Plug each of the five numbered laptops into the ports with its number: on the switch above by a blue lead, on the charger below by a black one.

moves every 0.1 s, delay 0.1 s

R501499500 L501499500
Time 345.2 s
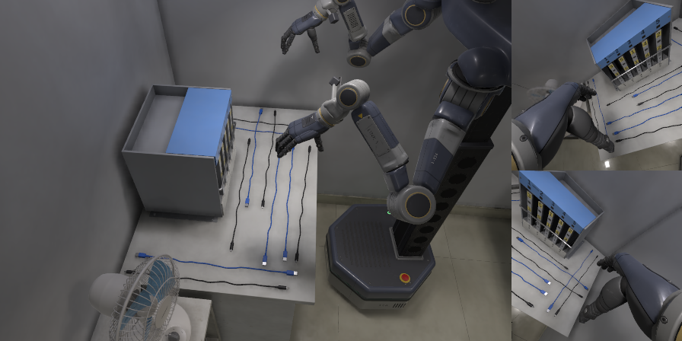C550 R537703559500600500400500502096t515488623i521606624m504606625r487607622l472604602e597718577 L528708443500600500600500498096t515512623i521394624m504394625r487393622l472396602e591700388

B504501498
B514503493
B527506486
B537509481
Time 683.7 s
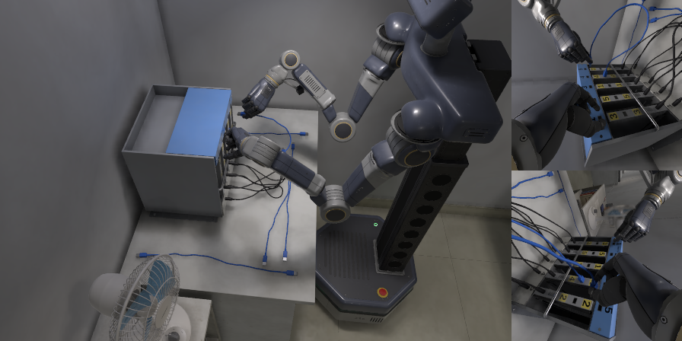C550 R485736511432573511483499401002t515535624i516559625m506545563r490543556l478541551e570744503 L473732463431570515484505401009t515470625i515436625m507457574r490459566l479461559e555748422

R497496491499496500500
hold
hold
L501499501
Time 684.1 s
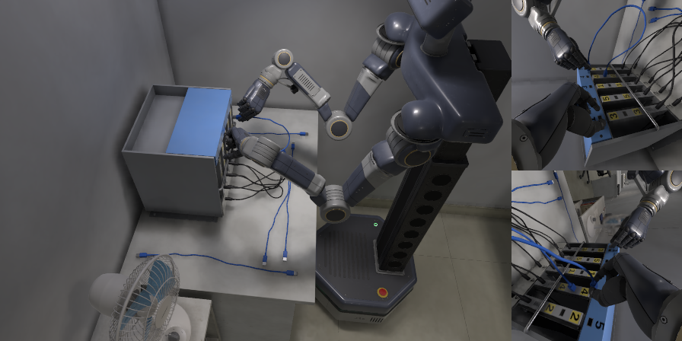C550 R483734507432573506489498401002t515535624i516559625m506545563r490543556l478541551e569743503 L473732463431570515484505401009t515470625i515436625m507457574r490459566l479461559e555748422

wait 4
R501499501
hold
hold
R499500501504500503500
R496500501508499506500
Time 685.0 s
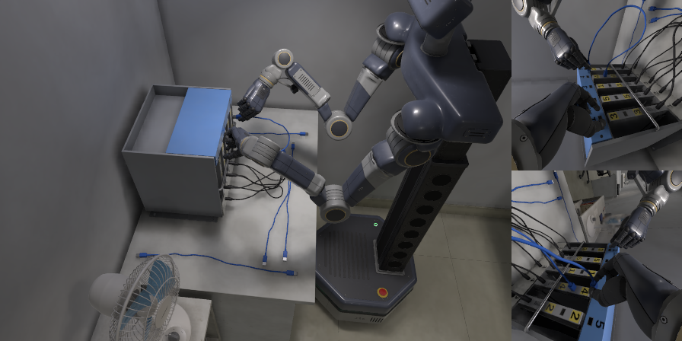C550 R482734508431572508488500401002t515535624i516559625m506545563r490543556l478541551e569743503 L473732463431570515484505401009t515470625i515436625m507457574r490459566l479461559e555748422

R496500500508498507500
R496501500507499507500
R498500500505499504500
R500499501
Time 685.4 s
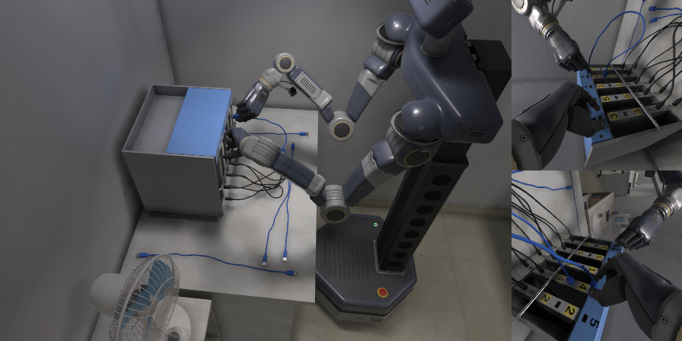C550 R480734508425564514490509401002t515535624i516559625m506545563r490543556l478541551e571745504 L473732463431570515484505401009t515470625i515436625m507457574r490459566l479461559e555748422

hold
hold
hold
hold
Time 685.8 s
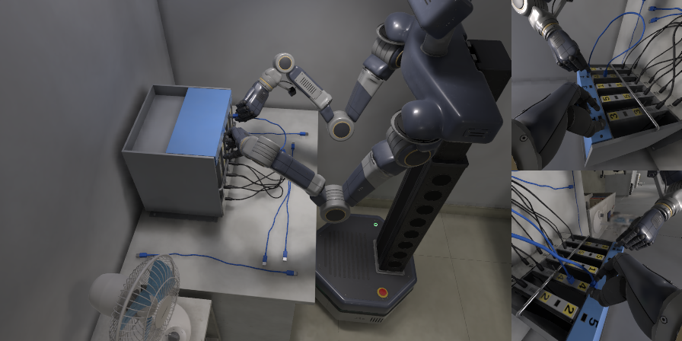C550 R480734508424564514490510401002t515535624i516559625m506545563r490543556l478541551e571745504 L473732463431570515484505401009t515470625i515436625m507457574r490459566l479461559e555748422

hold
R501500499501501501500
R501500498502502501500
R500499498502501501500
R498499500
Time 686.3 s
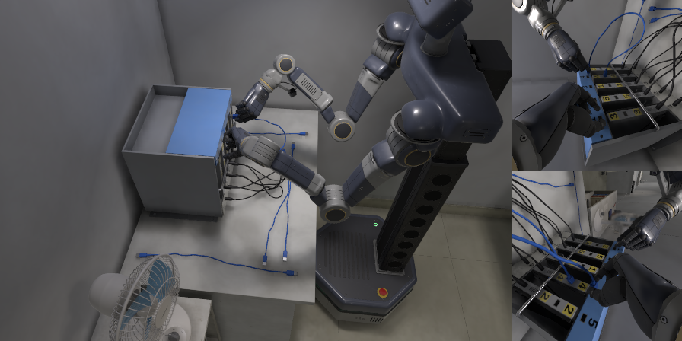C550 R480734507424563516489512401002t515535624i516559625m506545563r490543556l478541551e572746504 L473732463431570515484505401009t515470625i515436625m507457574r490459566l479461559e555748422

R496500501
R496500501
R496499501
R496499501
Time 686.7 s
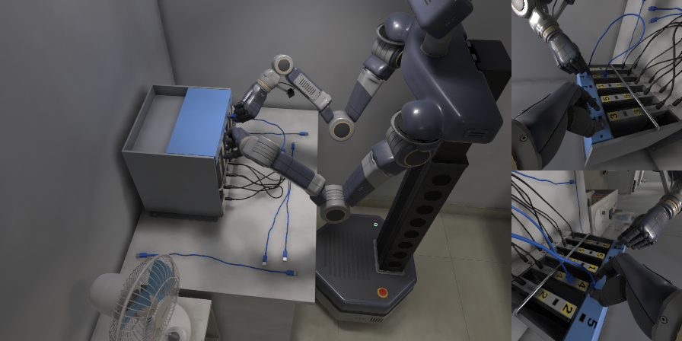C550 R478734507424563517489512401002t516535624i516559625m506545563r490543556l478541551e571745504 L473732463431570515484505401009t515470625i515436625m507457574r490459566l479461559e555748422

hold
R499499501
hold
hold
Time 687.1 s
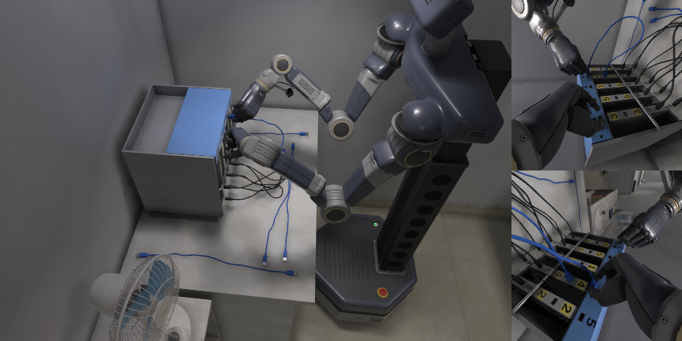C550 R477734507424563517489512401002t516535624i516559625m506545563r490543556l478541551e570744504 L473732463431570515484505401009t515470625i515436625m507457574r490459566l479461559e555748422

hold
hold
R498500502500499500500t502517494i502484494
R496500502500498500500t502518493i503483493
R495499502500497500500t502519493i503482493
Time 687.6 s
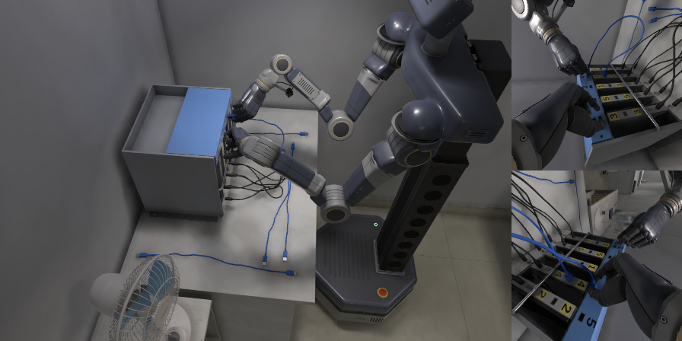C550 R477734508424563516489513401002t516535624i516559625m506545563r490543556l478541551e569744504 L473732463431570515484505401009t515470625i515436625m507457574r490459566l479461559e555748422

R495499503500497501500
R495500503500497501500
R493500503
R492500503500498500500
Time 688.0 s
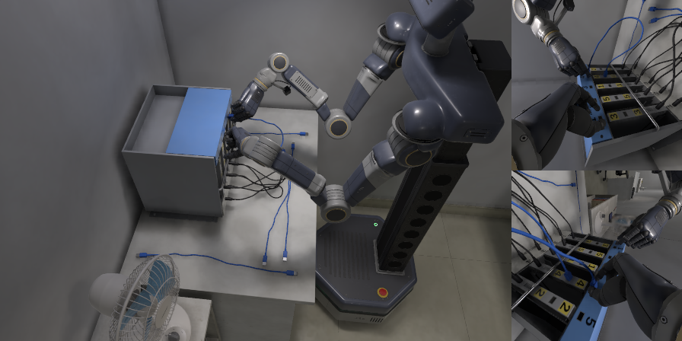C550 R476734508423563512494513401001t517536623i516559625m506545563r490543556l478541551e568743505 L473732463431570515484505401009t515470625i515436625m507457574r490459566l479461559e555748422

R492500503t499517494
R491500503
R491500503499500501500e495495498
hold
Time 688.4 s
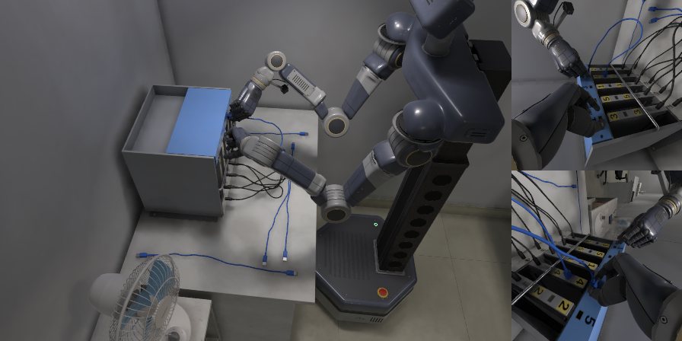C550 R474734508423563511497513401001t519536623i516559625m506545563r490543556l478541551e565742506 L473732463431570515484505401009t515470625i515436625m507457574r490459566l479461559e555748422

Rt497517494 L500500500
hold
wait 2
R499500501t495516494 L503508492500492499500t500501500i500498500
R503500501t496512496i502487496 L507515484499484498500
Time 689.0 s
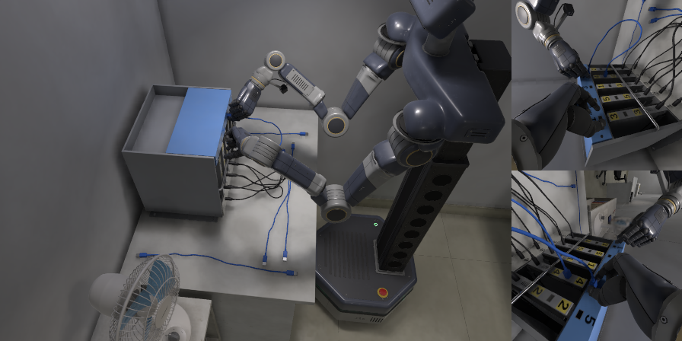C550 R474734508423563510497512401001t519536623i516559625m506545563r490543556l478541551e565741505 L473732463431570515484505401009t515470625i515436625m507457574r490459566l479461559e555748422

Rt499504499i501495499 L509517482499482498500i500499500
R502498500t501499500i500501500 L510516482500482498500
R505494500t502498500i500501500 L510516481500482498500
R509489500t501499500 L510517481500482498500
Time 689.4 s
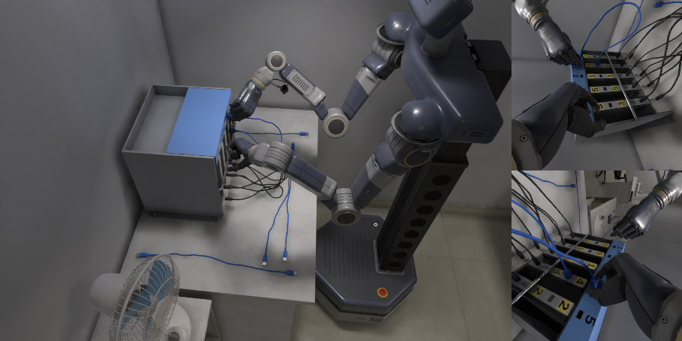C550 R474734508423563510496512401004t519534624i516561625m506545563r490543556l478541551e566742505 L477741454432573494513505401011t515471625i515435625m507457574r490459566l479461559e568755423

R518485498 L510517481500482498500
R524484498i500500499 L510517481500482498500
R519486504500499498500t499498500i500501500m500498503r500498504l500500502 L511517480500482498500
R511489511499498496500t497497500i499502500m500499504r500499503l500499503 L510518480500482498500
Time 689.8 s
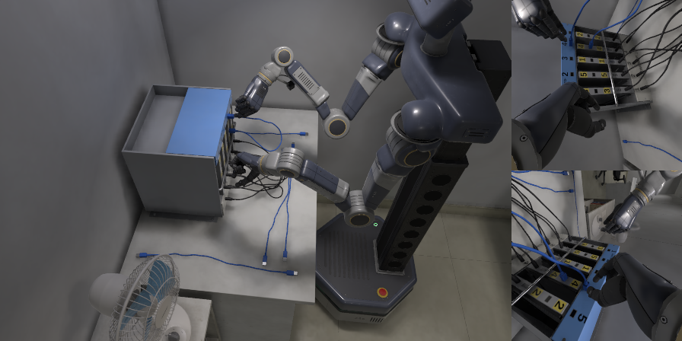C550 R481728508423563510496512401004t519534624i516561625m506545563r490543556l478541551e567742504 L480748445437575479537505407011t515471625i515435625m507457574r490459566l479461559e577758424

R508491515498497496500m500499507r500498507l501498506 L509518480501482498500
R509493516498497496500t497498500i500501500m500500506r500500504l500499503e487490503 L510519480501482498500
R511494516498497496500m500500503r500500504 L511519479501482498500
R512496516498498495500t499499501m500500502r500500502l500500502 L512519478501482498500
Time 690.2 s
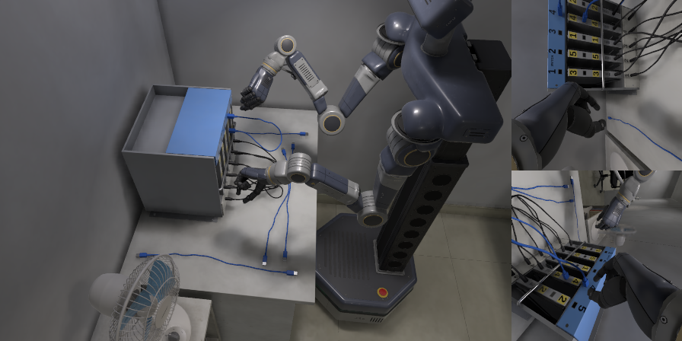C550 R485724513426567506501510400007t516531624i515563625m506543570r490541562l478540556e562739506 L485756435448577463562504421011t515471625i515435625m507457574r490459566l479461559e588760425

R511498515498498495500m500500502r500500502 L512519478501482498500
R509498515498499496500r500500502e495506528 L512520478501482498500
R507500514498499497500m500500502l500500502e500513540 L512521477501482499500
R507505513498499497500m500500502r500499501e503512534 L513521477501482499500
